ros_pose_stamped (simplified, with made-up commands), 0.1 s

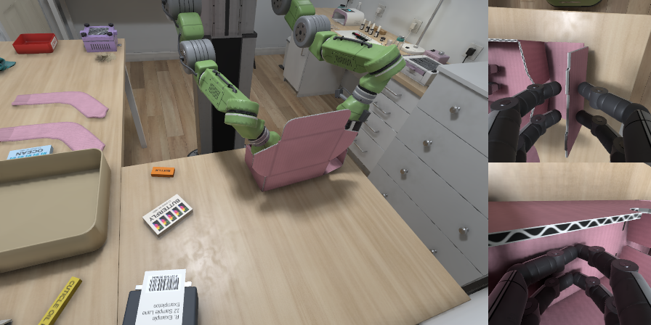R 529 4 14, 10 57 -81, -10 82 57, 0, tips 18 2 143, 18 11 148, -18 9 148, -18 -2 146. L 521 181 78, 0 -23 -97, -3 97 -23, 17, tips 19 16 146, 18 -17 147, -18 -17 147, -18 16 146. Base. Camera 972 -338 566, -63 30 -71, 35 93 8
right_pose: {position: {x: 0.5293, y: 0.0038, z: 0.0141}, orientation: {x: -0.032, y: 0.951, z: 0.300, w: 0.064}}
right_gripper: {position: 0.0000}
right_thumb: {thumb_x: 0.0181, thumb_y: 0.0017, thumb_z: 0.1427}
right_index: {index_x: 0.0184, index_y: 0.0111, index_z: 0.1484}
right_middle: {middle_x: -0.0184, middle_y: 0.0086, middle_z: 0.1479}
right_ring: {ring_x: -0.0184, ring_y: -0.0023, ring_z: 0.1462}
left_pose: {position: {x: 0.5214, y: 0.1809, z: 0.0784}, orientation: {x: -0.013, y: 0.993, z: -0.115, w: 0.001}}
left_gripper: {position: 0.0172}
left_thumb: {thumb_x: 0.0187, thumb_y: 0.0161, thumb_z: 0.1464}
left_index: {index_x: 0.0184, index_y: -0.0171, index_z: 0.1468}
left_middle: {middle_x: -0.0184, middle_y: -0.0171, middle_z: 0.1467}
left_ring: {ring_x: -0.0184, ring_y: 0.0157, ring_z: 0.1465}
base: {forward: 0.0000, left: 0.0000, turn_left: 0.000}

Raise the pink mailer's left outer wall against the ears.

right_pose: {position: {x: 0.5275, y: 0.0044, z: 0.0078}, orientation: {x: -0.031, y: 0.951, z: 0.300, w: 0.062}}
right_thumb: {thumb_x: 0.0181, thumb_y: 0.0026, thumb_z: 0.1429}
right_index: {index_x: 0.0184, index_y: -0.0079, index_z: 0.1404}
right_middle: {middle_x: -0.0184, middle_y: -0.0094, middle_z: 0.1399}
right_ring: {ring_x: -0.0184, ring_y: 0.0097, ring_z: 0.1402}
left_pose: {position: {x: 0.5291, y: 0.1884, z: 0.0693}, orientation: {x: -0.013, y: 0.981, z: -0.195, w: 0.002}}
left_gripper: {position: 0.0283}
left_thumb: {thumb_x: 0.0187, thumb_y: 0.0226, thumb_z: 0.1463}
left_index: {index_x: 0.0184, index_y: -0.0219, index_z: 0.1466}
left_middle: {middle_x: -0.0184, middle_y: -0.0228, middle_z: 0.1467}
left_ring: {ring_x: -0.0184, ring_y: 0.0217, ring_z: 0.1465}
base: {forward: 0.0001, left: 0.0001, turn_left: 0.000}
